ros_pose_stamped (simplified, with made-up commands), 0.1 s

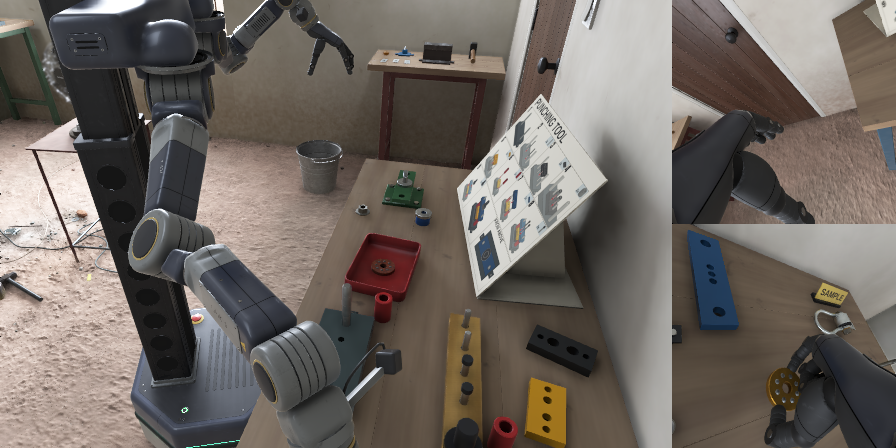R 299 -831 860, 0 0 -100, 45 -89 0, 27, tips 16 18 107, 17 75 108, 6 45 63, -11 42 56, -22 42 51. L 425 335 1053, 0 0 -100, -100 0 0, 96, tips 15 12 123, 21 -106 124, 4 -106 125, -13 -107 122, -28 -104 102. Base. Camera 227 -1031 1425, 13 82 -55, 99 -15 0
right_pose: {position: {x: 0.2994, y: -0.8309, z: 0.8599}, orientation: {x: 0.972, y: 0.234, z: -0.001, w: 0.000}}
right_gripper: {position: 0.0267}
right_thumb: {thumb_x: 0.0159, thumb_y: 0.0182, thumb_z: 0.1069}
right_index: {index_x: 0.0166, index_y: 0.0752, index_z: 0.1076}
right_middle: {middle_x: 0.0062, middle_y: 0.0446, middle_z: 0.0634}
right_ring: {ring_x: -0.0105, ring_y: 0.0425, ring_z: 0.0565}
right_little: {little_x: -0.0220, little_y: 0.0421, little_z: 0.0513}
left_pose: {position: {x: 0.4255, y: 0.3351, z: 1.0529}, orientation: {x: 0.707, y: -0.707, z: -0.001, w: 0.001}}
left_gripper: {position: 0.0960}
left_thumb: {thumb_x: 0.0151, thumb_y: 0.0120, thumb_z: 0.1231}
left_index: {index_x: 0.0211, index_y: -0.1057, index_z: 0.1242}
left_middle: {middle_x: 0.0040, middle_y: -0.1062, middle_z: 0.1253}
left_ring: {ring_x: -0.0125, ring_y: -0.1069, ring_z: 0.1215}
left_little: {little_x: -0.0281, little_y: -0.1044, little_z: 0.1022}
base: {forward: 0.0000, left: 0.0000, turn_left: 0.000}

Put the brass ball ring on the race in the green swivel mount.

right_pose: {position: {x: 0.2995, y: -0.8289, z: 0.8796}, orientation: {x: 0.969, y: 0.247, z: 0.003, w: -0.001}}
right_gripper: {position: 0.0116}
right_thumb: {thumb_x: 0.0169, thumb_y: 0.0302, thumb_z: 0.1044}
right_index: {index_x: 0.0183, index_y: 0.0633, index_z: 0.1040}
right_middle: {middle_x: 0.0062, middle_y: 0.0446, middle_z: 0.0633}
right_ring: {ring_x: -0.0108, ring_y: 0.0427, ring_z: 0.0563}
right_little: {little_x: -0.0215, little_y: 0.0418, little_z: 0.0517}
left_pose: {position: {x: 0.4252, y: 0.3355, z: 1.0528}, orientation: {x: 0.707, y: -0.707, z: 0.000, w: 0.002}}
base: {forward: 0.0001, left: 0.0001, turn_left: 0.000}
